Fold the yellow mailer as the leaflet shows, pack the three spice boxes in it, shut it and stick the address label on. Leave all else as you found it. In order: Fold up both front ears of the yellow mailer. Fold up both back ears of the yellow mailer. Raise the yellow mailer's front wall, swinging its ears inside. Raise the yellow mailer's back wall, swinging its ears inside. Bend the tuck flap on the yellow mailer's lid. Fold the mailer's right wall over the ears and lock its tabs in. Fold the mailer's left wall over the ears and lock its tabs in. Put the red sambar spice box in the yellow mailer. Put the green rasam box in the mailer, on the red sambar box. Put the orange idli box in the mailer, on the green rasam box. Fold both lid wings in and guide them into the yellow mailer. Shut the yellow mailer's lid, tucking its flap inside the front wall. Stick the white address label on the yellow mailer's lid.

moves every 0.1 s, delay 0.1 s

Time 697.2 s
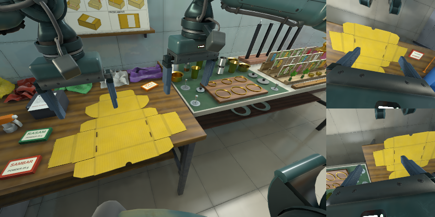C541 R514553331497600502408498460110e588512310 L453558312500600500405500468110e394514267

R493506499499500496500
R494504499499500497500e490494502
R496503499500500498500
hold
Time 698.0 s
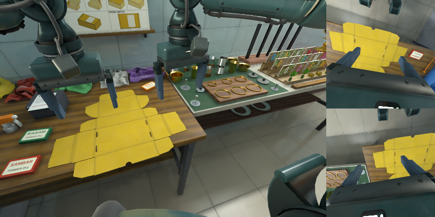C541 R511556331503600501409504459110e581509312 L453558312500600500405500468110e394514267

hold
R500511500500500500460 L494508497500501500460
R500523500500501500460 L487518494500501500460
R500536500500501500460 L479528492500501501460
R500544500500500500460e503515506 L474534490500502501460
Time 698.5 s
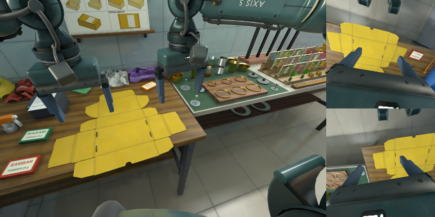C541 R511560331504600501409504459100e582511313 L450562311500600500405500469097e392516265

R500548500500500500460e502515506 L472537488499502501460
R500548500500500501460e500518507 L472537488499502501460
R500548500500500501460e500519507 L473537488500502501460
R501546500500500500460e498518507 L472537488500503501460
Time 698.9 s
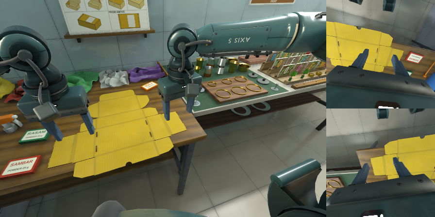C541 R511580331503600501409504460064e582518316 L439577307499600499404498471061e383524259

R500538500500500500460e497515506 L472537488499503501460
R500527499500500500460 L473535489499502501460
R500515499500500500463 L479529491500501501465
R500507500 L484521493
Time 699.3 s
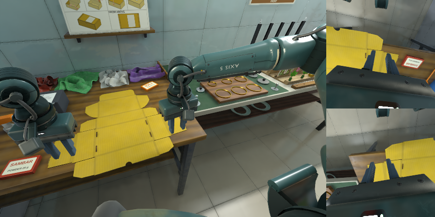C541 R511596331503600501409503459028e581524319 L427592302497600499403497475025e375532250

L491511496500501500500
L496505499
hold
hold
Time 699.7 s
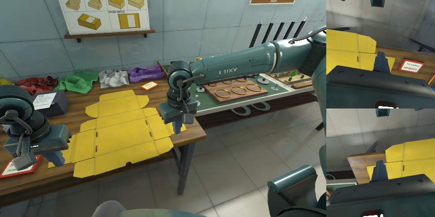C541 R511598331503600501409503459000e581525319 L423598300497600499403497476000e373535247

hold
R500504500 L500504500
R500510500 L500509500
R500516501 L500515500
R499518501 L500518501
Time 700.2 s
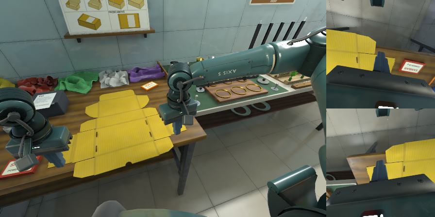C541 R511600331504600501409504459000e581526319 L422600300497600499403497476000e373536247

R499520501 L500521501e501505503
R500520501 L500520500
R500519500 L500518500
R498515500 L502515501
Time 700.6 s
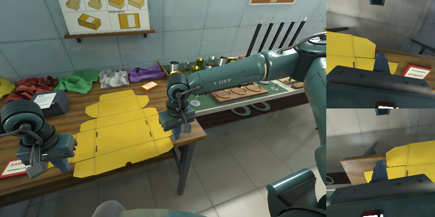C541 R511608331504600501409504459000e579530321 L422609300497600499403496476000e373539248

R493509498 L506509503
R490504496 L511505504
R490504497 L511505503
R494504498499500501500 L508505502
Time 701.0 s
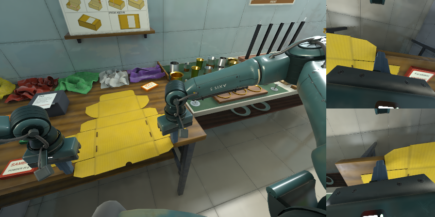C540 R509612331504600502409505460000e577532322 L423612301496600499403495475000e374540251

hold
hold
R496500498 L506501501
R495497498500499502500 L506496501501501498500
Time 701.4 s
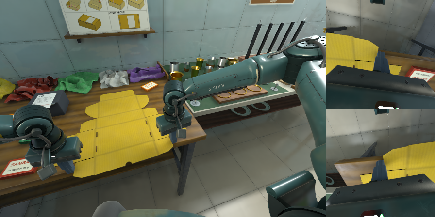C541 R509612331505600502408505460000e576531323 L424612301495600499403495475000e374540251

R495494498505499504500e502494498 L506493502506501500500
R495491498510499506500e506491496 L506491502512501502500
R494490498512501508500 L507491502515499500500
R493491497511503511500 L508491502515497498500
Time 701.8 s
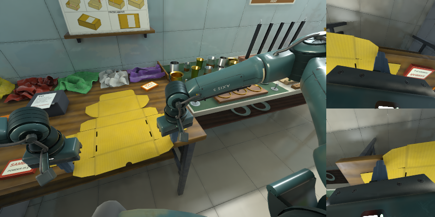C541 R509610331501599511408506461000e578529321 L424609301492599509403494475000e374539249

R491490496509504513500 L510490502515496496500
R489489495507505513500 L512489503514495494500
R487489495503503514500 L514489504511497490500
R484490494500501515500 L516490505509500488500
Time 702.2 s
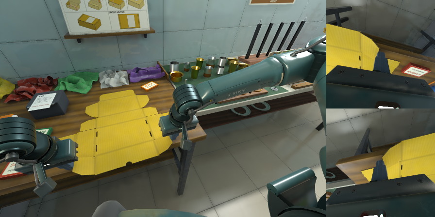C541 R507605330488596525405497468000e584529319 L426605302494596527406504467000e371539243

R481490493497499514500 L519491506505501487500
R477492492493498512500 L522493507501502486500
R475496492489498509500 L524496509497502486500
R474497491487498507500 L526497509494502487500
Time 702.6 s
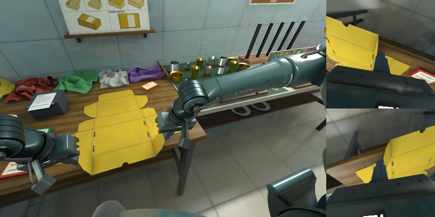C541 R499601327471594519408478468000e588530316 L434601304511594532408522468000e369540239

R472504490485497505500e481503510 L528504510492503488500
R473511491485496503500 L528511510491504489500
R476517492487495500500 L524517508490504491500e512508524
R481521493489496498500 L519521506490504495500
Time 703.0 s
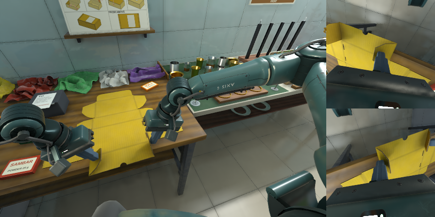C541 R488604323465594497411466470000e581532321 L445604308529594519411533469000e373543248

R489518496 L511518504494503498500
R497511499498499499500 L503511501
R506498504501500497500 L493498500499500502500
R513488510502500495500 L483489500498500505500
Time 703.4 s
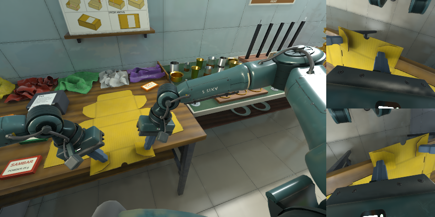C541 R484610322468594489411466470000e573537324 L449609310532594511411534470000e376545254

R520478520503500492500 L471479503497500508500
R524474527504500490500 L464474506497500511500
R521482536504500489500 L461482515497500511500
R516494543504499490500 L460493524497500510500
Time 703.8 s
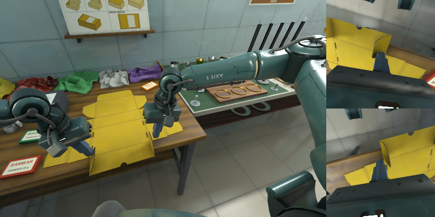C541 R493601331480598493408479469000e576531322 L437601311520598507407521469000e375540252

R509503547503498491500e482497505 L463503531497501509500
R503506548503497493500e476501507 L468506536498502508500
R499507549503497494500e474504507 L471507538498503507500
R499508548503497494500e471506507 L471508539498504507500
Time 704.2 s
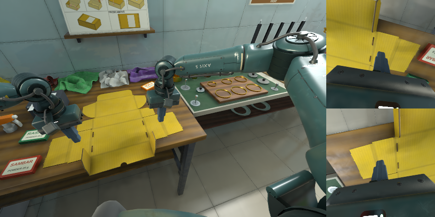C541 R496601351492600497407491465000e570530324 L422601325509600503405509470000e379538258

R498509548503497494500 L471508539499504507500
R498508547503497494500 L472508537499503507500
R498507539503497495500 L477507531499502506500
R499505529502498497500 L483505524499502504500
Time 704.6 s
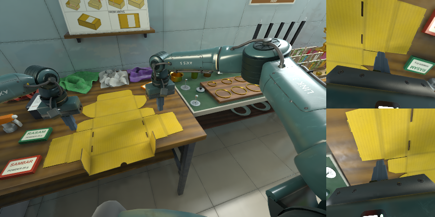C541 R496605370501600500408500461000e556533327 L410604340500600499403499474000e388540268

R499503516502499498500 L491502513
L497501505
L499501500501500501500
L500501500
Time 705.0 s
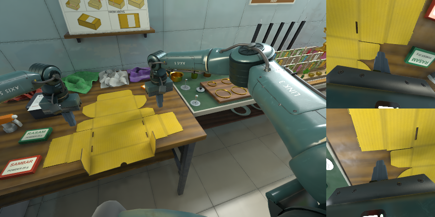C541 R496606376503600501409504460000e550536327 L407605345497600499403497476000e393541273

L500500500
hold
L500500500
R498502500 L498503500
R495505499 L496505501
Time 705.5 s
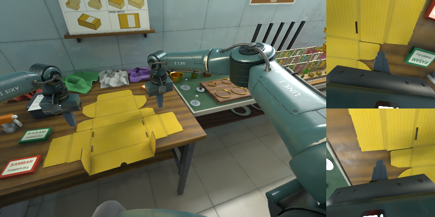C541 R496606376503600502409504460000e550536327 L407605345496600499403496476000e393541273

R491508498499501500500 L493508501500501500500
R490510498 L492510501
R493512498 L494512500
R496513498 L500512500
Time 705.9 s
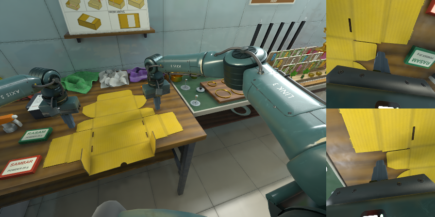C541 R492609375503600501408503460000e547538327 L404609345496600499403496477000e393543273

R494508498 L507508502
R490503497 L511503504
R492501497 L509500503
R493500498
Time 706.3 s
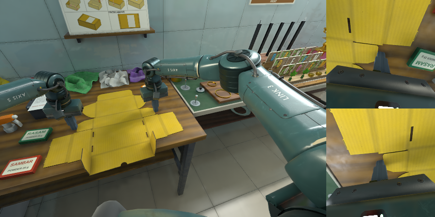C541 R490612375504600501408504461000e544540327 L405612346495600499403495476000e394545274

R494499498 L505498502
R494496498501499502500 L505496502501501499500
R495494497505499503500 L505493502506501500500
R495492497510499505500 L506492502511501501500e485489486
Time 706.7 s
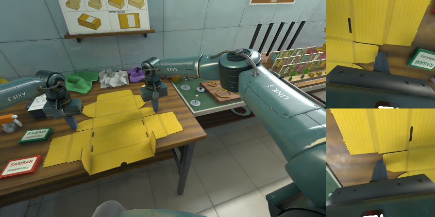C541 R490611375504600503408505461000e544539327 L405611346495600499403495476000e394544274

R494492497512501508500 L508491502515500501500
R492491496512503511500 L509491502516498499500
R491490495509505512500 L511490502514496496500
R489489494506505513500e519492498 L513489502513495493500
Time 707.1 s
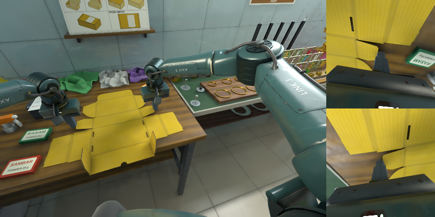C541 R490608375495598520406502465000e553534327 L406607346492598519404497472000e387540267

R487490494503503514500e516494498 L514489504511497491500
R485490494501501514500 L516490504509499489500
R482491493497499513500 L519491506505500487500
R478493491492498511500 L523493507501501486500
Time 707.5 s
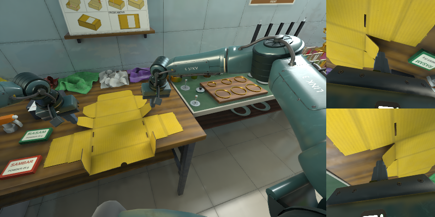C541 R486602374479594526406487470000e561532326 L409602348501594533406513468000e381540261

R476496492489498509500 L524496509497502486500
R473497491487498507500 L527498509494503487500
R472504491486497505500 L529505509491504488500
R472511491486495503500 L528511509490504489500
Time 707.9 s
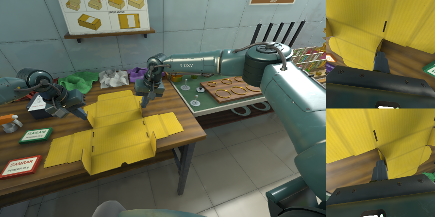C541 R475601370467594509409471470000e558535327 L421601351521594527409529470000e384542264

R476518492487495500500 L523518508490504492500
R481522494489496498500 L518522506491504495500
R489518496494498498500 L511519504494502498500
R497510499 L503510501
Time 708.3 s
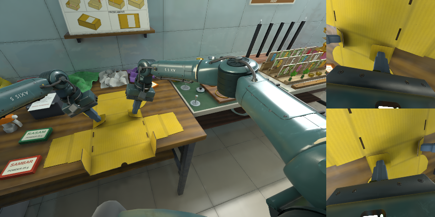C541 R466609366467594490411466470000e544544327 L430608353532594512411534470000e394548274

R507497500501500498500 L494496495499500503500
R516486500502500495500 L486485489498500506500
R525475498503502492500 L482473481500499510500
R528469494504505490500 L484468474502499512500
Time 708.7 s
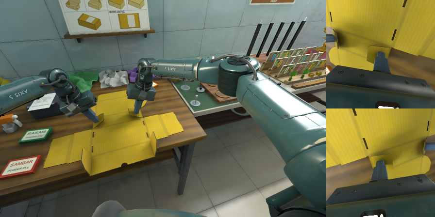C541 R470606366472596491409470470000e544543327 L427605351527596509409529470000e394547274

R522472487504510492500 L494471471507498512500
R512479482503514494500e517472496 L505478469512497512500
R507484480502516496500 L512485465514497511500e478478471
R506485481503517497540 L515489461514498510526
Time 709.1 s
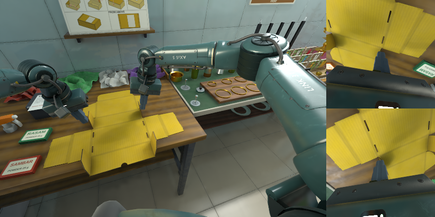C541 R477595360481598500403482484000e553531327 L425594338508597523406515469000e383537263

R506488484503517498540 L517494456513499510500
R504489488503517499540 L518498453513499511500
R503491491504517500540 L517500452512499511500
R502491492504517500540 L517499454512499510500
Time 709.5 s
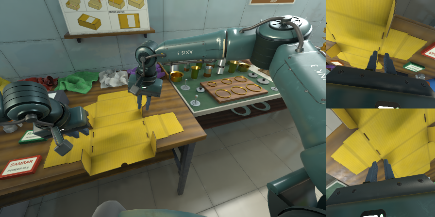C541 R479590354485598509402484508024e557523325 L432592320492590542405506469024e377531253

R503492492503517500540 L514499462510499508500
R503492492503517500540 L510499473507500505500
R503492492504517500540 L505500485504500503500
R503491491504516500535 L502500493
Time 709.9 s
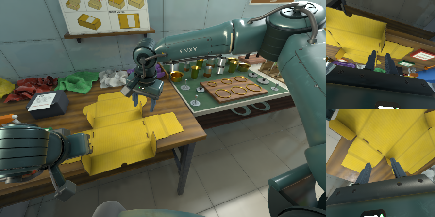C541 R481586351488597519407482531060e559518323 L437591306483582554405501469026e377530253

R503493493503514500500
R502495495502511500500
R501497497
hold
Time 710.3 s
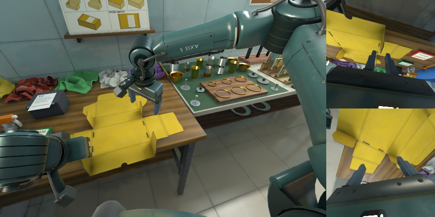C541 R481583348491596525414480547090e558513321 L437591305482582555405500468026e377530253

R500500500
hold
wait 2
L501513499503500502500
L501524498507500503500
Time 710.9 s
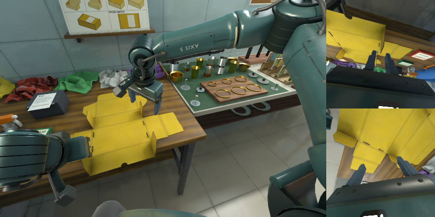C541 R482583348491596525414480547090e558513321 L437591305482582554405500469026e377530253

L501525499507500502500
L501519500506500501500
L501510500
hold
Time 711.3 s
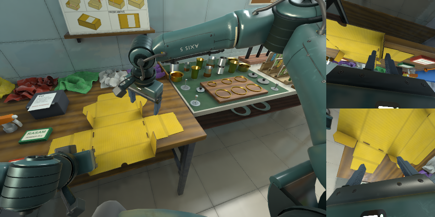C541 R481583348491596525414480547090e558513321 L438600305479576562405500468026e378537257

L500500500
L500500500500500500474
hold
hold
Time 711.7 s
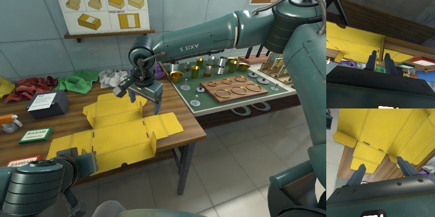C541 R481583348491596525414480547090e558513321 L438601304479575562405500468020e379538257

hold
hold
hold
R500500500500501500500 L499500500499500500500
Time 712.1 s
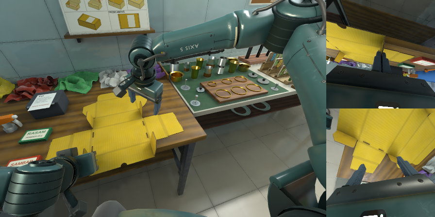C541 R481583348491596525414480547090e558513321 L438601304479575562405500468002e379538257

R500500500499505501500 L498499503492500498500
R500501500499509502500 L498497506485500496500
R500502501499514503500 L498496508482499494500
R500502501498517504500e499497499 L497497508481499494500
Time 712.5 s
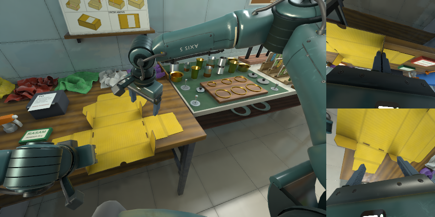C541 R481583348492597525419479555090e558513321 L437600306483584551405499469002e378535256

R501501501498518505500 L497498508481500494500
R501501501499519505500 L497498508481500494500
R501502501498519504500 L497499508481499494500
R500502501498519504500 L497500508480499494500
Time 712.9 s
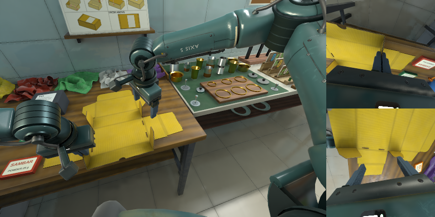C541 R482584348491596525439475575090e558512321 L436598310491596527405500469002e378532256

R500502501498518504500 L497500508480499494500
R501502501498518504500 L497501508481500494500
R501502501499515504500 L497502508481500494500
R500501501499511503500 L497503508481500494500e515506519
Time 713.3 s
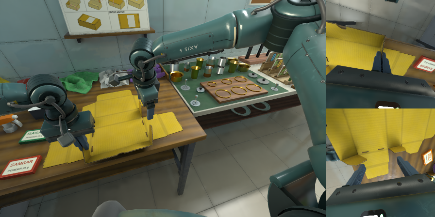C541 R482585349492597524462474589090e558513321 L435598313501600500405501469002e382532260

R500500501499506502500 L497504508481499495500e517506520
L497505508481499495500
R500500500 L497506508481500495500
L497506508481500495500
